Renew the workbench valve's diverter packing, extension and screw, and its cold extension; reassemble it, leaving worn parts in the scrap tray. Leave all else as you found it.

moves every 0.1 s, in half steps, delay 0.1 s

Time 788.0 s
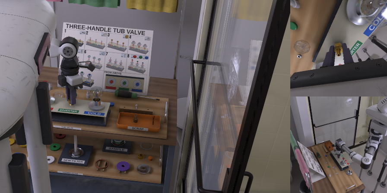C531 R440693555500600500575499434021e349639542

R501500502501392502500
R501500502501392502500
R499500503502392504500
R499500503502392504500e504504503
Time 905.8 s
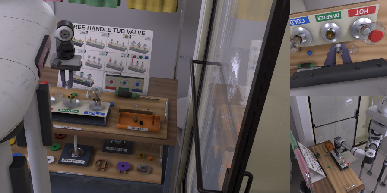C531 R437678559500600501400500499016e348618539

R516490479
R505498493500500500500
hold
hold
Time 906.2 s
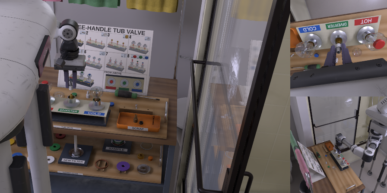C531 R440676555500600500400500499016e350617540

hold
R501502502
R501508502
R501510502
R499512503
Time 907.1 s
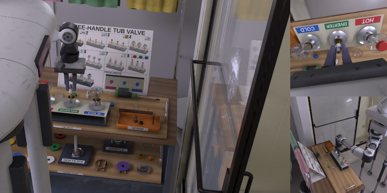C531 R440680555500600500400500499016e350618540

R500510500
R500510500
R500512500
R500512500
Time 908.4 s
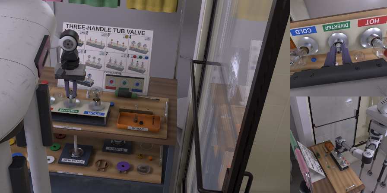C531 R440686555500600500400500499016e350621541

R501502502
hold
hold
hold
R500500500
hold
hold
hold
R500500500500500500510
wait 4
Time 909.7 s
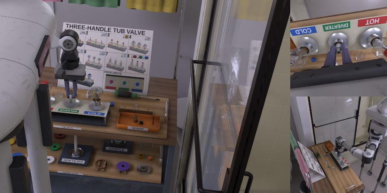C531 R440686555500600500400500499020e350621541

hold
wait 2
R500480500
R499456503500498500500
R498430505500488500500
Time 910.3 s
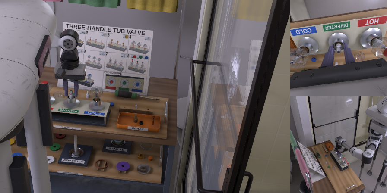C531 R440685555500600500400500499026e350621541

R495420509500476500507
R488446517500450500500
R481484525500428500512
R477510531500416500500
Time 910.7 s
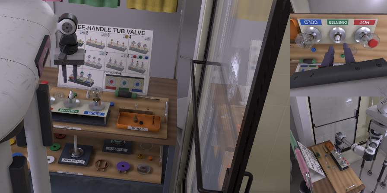C531 R439671557500600501402500479026e349613539

R479522530500414500517
R479526530500414500500
R478528528500416500505
R477528529501416502500
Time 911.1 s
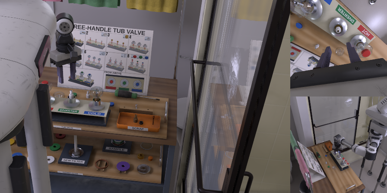C531 R434674564500600500434500425043e347610537

R479526530501414502505
R479526530500414500500
R479526530502416499505
R478526528503416501500
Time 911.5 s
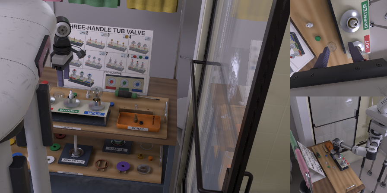C531 R429680571500600500491500400053e346609536

R478526528501414502505
R479526530500414500500
R479526530500416500504
R478530528502420499500
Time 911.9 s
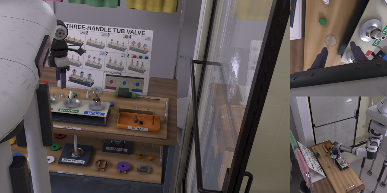C531 R425686577500600500553500415063e346609535

R481534525503428501500
R488538517501452502500
R495538509500476500500
R499524503
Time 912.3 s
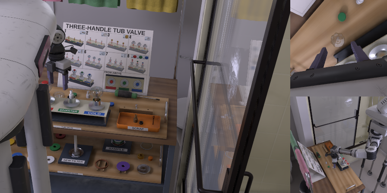C531 R421693582499600500587500451067e347610536

hold
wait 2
R500500500
hold
hold
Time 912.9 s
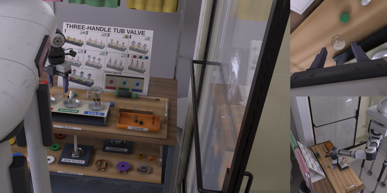C531 R421696583500600500589500454067e347611536

R500516500
R500532500
R500542500
R498542501
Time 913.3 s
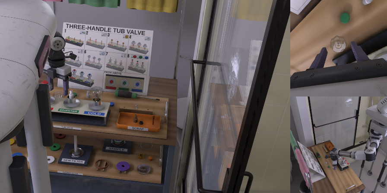C531 R421701582500600500589500454067e347613537

R498536501
R500528500
R500514500
R500504500
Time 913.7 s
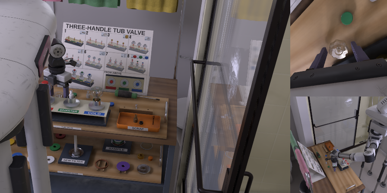C531 R421708583500600500589500454067e347617539

hold
R500500500500500500475
hold
hold
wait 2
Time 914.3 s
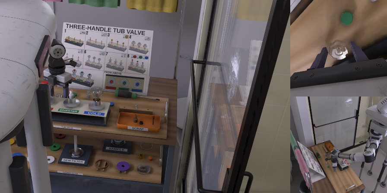C531 R421708583500600500589500454057e347617539

hold
hold
R500500500500500500495
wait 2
R500474500
R500446500
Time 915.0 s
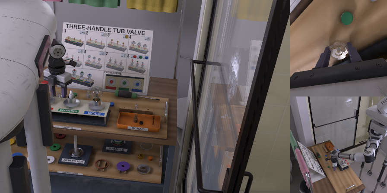C531 R421708582500600500589500454046e347617539

R503418496
R508404489
R518402473e496460482
R532412455e496486491
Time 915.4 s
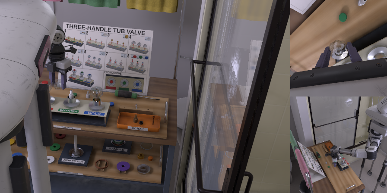C531 R422689581500600500589500454046e346609536

R543432439e501490497
R551450428e507500505
R555464422e512508512
R554474424e520500514
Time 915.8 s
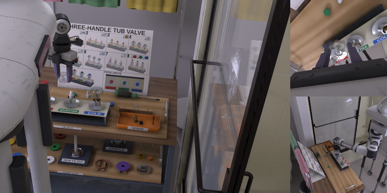C531 R433675565500600501589500454046e347607535

R543482439
R531486458
R516494479
R505498493
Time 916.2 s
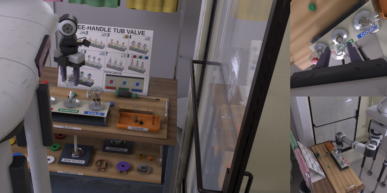C531 R440672555500600500589500454046e351605537

hold
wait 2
R500502500
R501508502
R501510502
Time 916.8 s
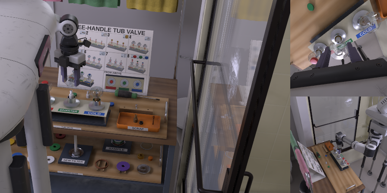C531 R440672555500600500589500454046e351605537

R499510503
R498512501
R500512500
R500512500
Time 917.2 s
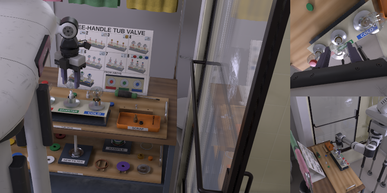C531 R440675555500600500589500454046e351606538

R500510500
R500510500
R500512500
R500512500
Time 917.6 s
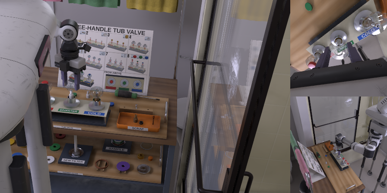C531 R440677555500600500589500454046e351607538

R500512500
R500510500
R500510500
R500510500
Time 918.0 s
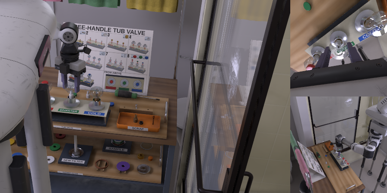C531 R440679555500600500589500454046e351608538

R500512500
R500512500
R500510500
hold
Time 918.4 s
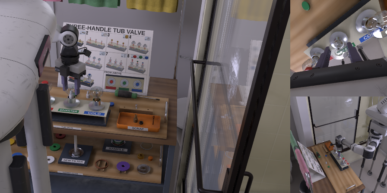C531 R440682555500600500589500454046e351609539

hold
R500500500
hold
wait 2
R500500500500500500510
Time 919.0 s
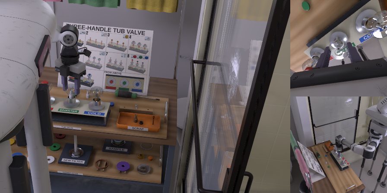C531 R440682555500600500589500454046e351609539

hold
hold
hold
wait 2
R500482500
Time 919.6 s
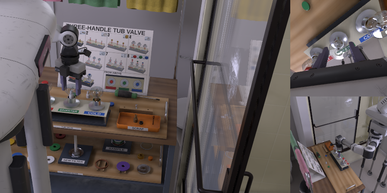C531 R440682555500600500589500454056e351609539

R500460500
R500434500
R506420499500502500492e504480494
R521420498500516500500e519488506
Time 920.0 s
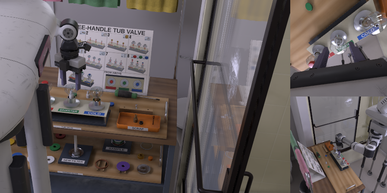C531 R440674555500600500589500454056e351605537

R543434497498534501479e538490519
R566470494498550501500e561502534
R581506493500562500468
R582528495500564500500
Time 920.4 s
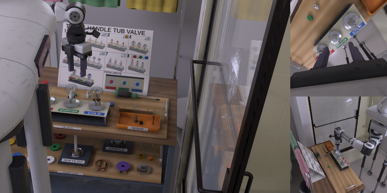C531 R448660554500600500576500435046e359603541

R574534497500556500490
R552534497500538500500
R528530497499522498500
R511518499
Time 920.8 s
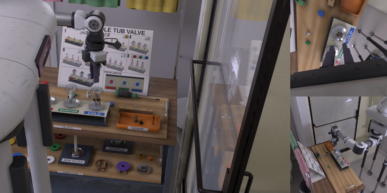C531 R464667553499600500545500411022e373609548

hold
hold
hold
hold
R497516499
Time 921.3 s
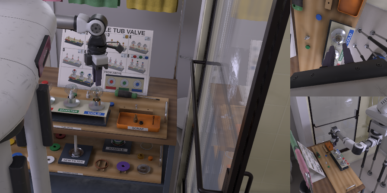C531 R465669553500600499541500409022e374611549

R496532497
R499532498
R500522500
R500512500
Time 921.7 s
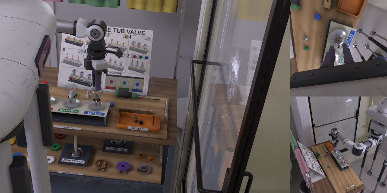C531 R465675553500600499541500409022e374613550

hold
hold
R500502500500500500496
hold
hold
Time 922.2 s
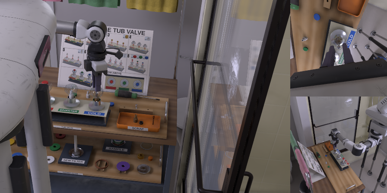C531 R465675553500600500541500409022e374613550

hold
R499504498500500500496
hold
R501502497498500501496
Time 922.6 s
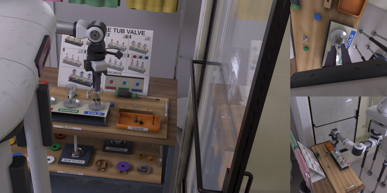C531 R465675553500600500541500409014e374613550

hold
R500502500500500500497
hold
hold
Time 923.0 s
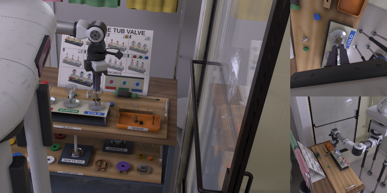C531 R465675553500600500541500409008e374613550

hold
R500502500500492500497
R500500500500476500500
R500500500500452500500
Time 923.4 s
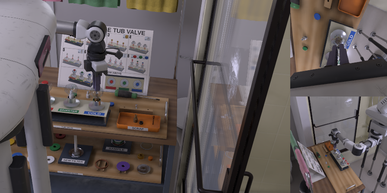C531 R465675553500600500545500411007e374613550

R501500502501426502500
R500498500501408502500
R500498500500402500500
R498498501500402500500e499480494
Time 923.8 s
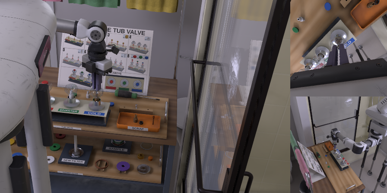C531 R465675553500600500586500449007e374609549

R500496500501406502500
R500496500501428502500e500498500
R500498500502464499500
hold
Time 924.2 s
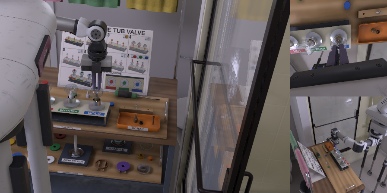C531 R465675553500600500600500507007e374606548

R500500500500500500500
hold
R500490500
R500470500
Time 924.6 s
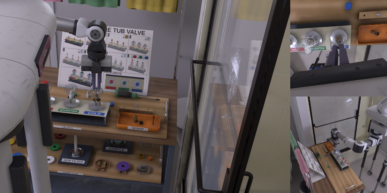C531 R465674553500600500600500508007e374606548

R500456500e498490496
R500450500e501506502
R502448499e499508503
R500448500e504494498
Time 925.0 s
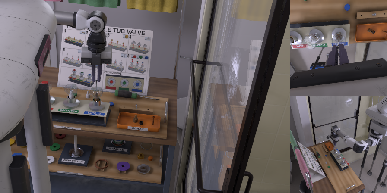C531 R465665553500600500600500508007e374605547

R512464507
R537494520
R560526535
R575550543
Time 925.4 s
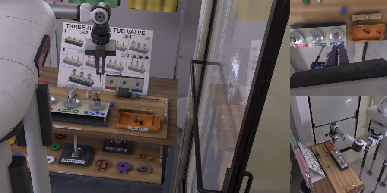C531 R470660556500600500600500507007e378604548

R578562544
R575568543
R566576539
R551586531
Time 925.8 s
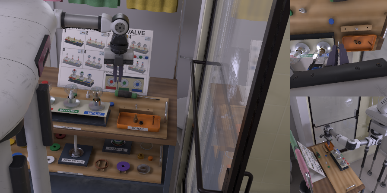C531 R488676565499600499600501507007e398614553

R532584520
R514568511
R504542503
R500518500
